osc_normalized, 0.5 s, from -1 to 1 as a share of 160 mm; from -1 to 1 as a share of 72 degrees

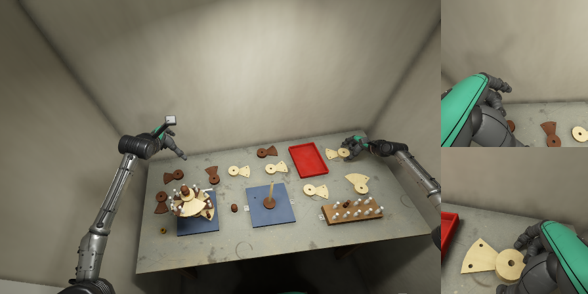R 692 -398 872, 11 40 -91, 97 -26 0, 41, tips 15 8 125, 15 85 125, 6 43 74, -10 40 66, -21 39 60. L 636 298 1181, 14 -40 -91, -94 -34 0, 72, tips 15 12 123, 15 -105 124, 6 -43 74, -10 -40 66, -22 -39 60. Base. Camera 158 139 1741, 62 2 -79, -11 -99 -12

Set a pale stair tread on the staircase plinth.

[0.000, 0.000, 0.000, 0.000, 0.000, 0.000, 0.69, 0.000, 0.065, 0.000, 0.000, -0.071, 0.000, 0.000, 0.000, 0.000, 0.000, 0.000, 0.000, 0.000, 0.000, 0.000, 0.101, 0.100, -0.315, 0.000, 0.000, 0.000, -0.07, 0.000, -0.080, 0.009, 0.001, 0.117, 0.007, 0.000, 0.000, 0.000, 0.000, 0.000, 0.000, 0.000, 0.000, 0.000, 0.000, 0.000, 0.000]
